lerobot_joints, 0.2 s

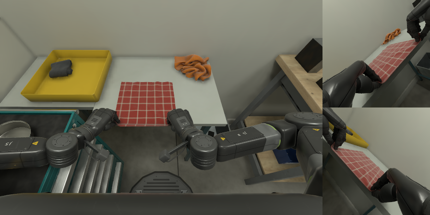R joints 55 38 -101 139 -14 -84 86, 338 -38 22, 38 14 -91, 86 31 41, 0, tips 13 40 125, 23 48 125, 4 49 126, -13 47 122, -28 49 109. L joints 71 73 -118 142 -23 -53 96, 340 189 21, 38 -15 -91, -86 32 -40, 0, tips 13 -43 125, 22 -49 125, 5 -51 126, -13 -47 122, -27 -49 110. Torso joints 329. Base. Head 0 55. Camera 71 1 528, 56 0 -83, 0 -100 0
{"right_j1.pos": 55.5, "right_j2.pos": 38.2, "right_j3.pos": -100.9, "right_j4.pos": 138.5, "right_j5.pos": -14.0, "right_j6.pos": -84.2, "right_j7.pos": 86.3, "right_grip.pos": 0, "right_thumb_x.pos": 13.5, "right_thumb_y.pos": 39.8, "right_thumb_z.pos": 124.9, "right_index_x.pos": 22.6, "right_index_y.pos": 47.9, "right_index_z.pos": 124.9, "right_middle_x.pos": 3.9, "right_middle_y.pos": 49.0, "right_middle_z.pos": 125.6, "right_ring_x.pos": -12.8, "right_ring_y.pos": 46.9, "right_ring_z.pos": 121.7, "right_little_x.pos": -27.6, "right_little_y.pos": 48.7, "right_little_z.pos": 109.1, "left_j1.pos": 71.0, "left_j2.pos": 73.5, "left_j3.pos": -118.0, "left_j4.pos": 142.2, "left_j5.pos": -22.6, "left_j6.pos": -52.6, "left_j7.pos": 96.4, "left_grip.pos": 0, "left_thumb_x.pos": 12.8, "left_thumb_y.pos": -42.6, "left_thumb_z.pos": 124.9, "left_index_x.pos": 22.4, "left_index_y.pos": -49.5, "left_index_z.pos": 125.4, "left_middle_x.pos": 5.2, "left_middle_y.pos": -51.1, "left_middle_z.pos": 126.0, "left_ring_x.pos": -12.7, "left_ring_y.pos": -47.2, "left_ring_z.pos": 121.9, "left_little_x.pos": -27.1, "left_little_y.pos": -49.0, "left_little_z.pos": 109.7, "t1.pos": 328.6, "forward.pos": 0.0, "left.pos": 0.0, "turn_left.pos": 0.0, "pan.pos": 0.1, "tilt.pos": 55.0}

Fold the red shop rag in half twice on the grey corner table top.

{"right_j1.pos": 56.6, "right_j2.pos": 38.4, "right_j3.pos": -99.7, "right_j4.pos": 138.6, "right_j5.pos": -11.2, "right_j6.pos": -83.7, "right_j7.pos": 85.9, "right_grip.pos": 0, "right_thumb_x.pos": 18.6, "right_thumb_y.pos": 70.8, "right_thumb_z.pos": 110.3, "right_index_x.pos": 18.6, "right_index_y.pos": 31.9, "right_index_z.pos": 117.8, "right_middle_x.pos": 4.6, "right_middle_y.pos": 40.4, "right_middle_z.pos": 121.1, "right_ring_x.pos": -12.7, "right_ring_y.pos": 47.4, "right_ring_z.pos": 121.9, "right_little_x.pos": -27.7, "right_little_y.pos": 49.6, "right_little_z.pos": 109.0, "left_j1.pos": 72.7, "left_j2.pos": 73.3, "left_j3.pos": -117.4, "left_j4.pos": 142.4, "left_j5.pos": -19.0, "left_j6.pos": -53.0, "left_j7.pos": 94.8, "left_grip.pos": 0, "left_thumb_x.pos": 18.3, "left_thumb_y.pos": -73.3, "left_thumb_z.pos": 110.8, "left_index_x.pos": 18.6, "left_index_y.pos": -31.9, "left_index_z.pos": 117.3, "left_middle_x.pos": 5.1, "left_middle_y.pos": -42.1, "left_middle_z.pos": 121.5, "left_ring_x.pos": -12.7, "left_ring_y.pos": -47.1, "left_ring_z.pos": 121.9, "left_little_x.pos": -27.5, "left_little_y.pos": -49.4, "left_little_z.pos": 109.6, "t1.pos": 328.6, "forward.pos": -0.1, "left.pos": 0.0, "turn_left.pos": 0.0, "pan.pos": 0.1, "tilt.pos": 55.0}
